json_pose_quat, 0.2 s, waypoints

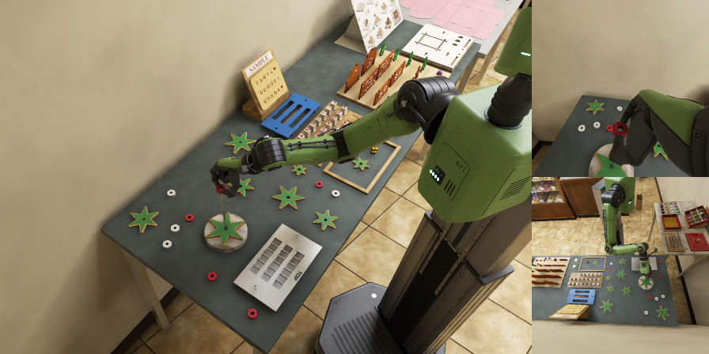R 518 -369 226, 41 12 -90, 29 -96 0, 13, tips 17 26 107, 18 64 108, 6 44 69, -10 42 61. Base. Camera 702 373 1159, -26 -60 -76, -92 39 1
{"arm": {"position": [0.518, -0.369, 0.226], "rotation": [0.032, -0.965, -0.145, -0.216], "gripper": 0.013, "thumb": [0.017, 0.026, 0.107], "index": [0.018, 0.064, 0.108], "middle": [0.006, 0.044, 0.069], "ring": [-0.010, 0.042, 0.061]}, "base": [0.000, 0.000, 0.000]}

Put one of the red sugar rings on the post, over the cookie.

{"arm": {"position": [0.518, -0.369, 0.216], "rotation": [0.034, -0.964, -0.153, -0.216], "gripper": 0.011, "thumb": [0.017, 0.026, 0.106], "index": [0.018, 0.062, 0.107]}}
